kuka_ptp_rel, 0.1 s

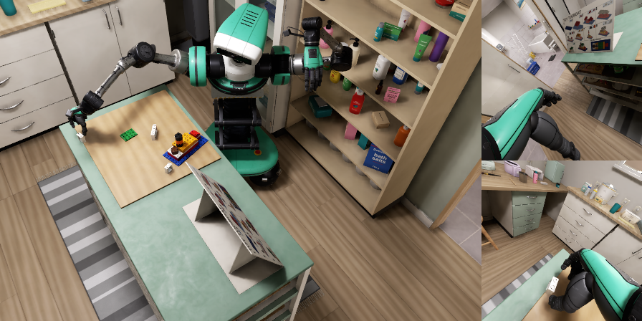R joints -5 130 0 56 99 -87 111, 480 -703 82, 16 -14 -98, -65 -76 0, 38, tips 15 10 124, 15 83 125, 6 44 74, -10 40 66, -22 39 60. L joints 156 61 -70 105 100 -115 46, 421 276 276, 1 0 -100, -100 0 -1, 96, tips 15 12 123, 21 -106 124, 4 -106 125, -13 -107 122, -28 -104 102. Torso joints 75. Base. Camera 1761 -91 1412, -63 5 -78, 6 100 1

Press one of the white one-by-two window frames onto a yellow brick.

R: PTP_REL {A1 -0.68, A2 -0.61, A3 -0.01, A4 0.66, A5 -0.32, A6 0.81, A7 1.22}
R: GRIP(31.3)
R: SET_thumb({thumb_x 0.0, thumb_y 2.5, thumb_z 0.0})
R: SET_index({index_x 0.0, index_y -2.6, index_z 0.0})
L: PTP_REL {A1 0.00, A2 -0.09, A3 -0.02, A4 -0.03, A5 -0.02, A6 0.00, A7 0.03}
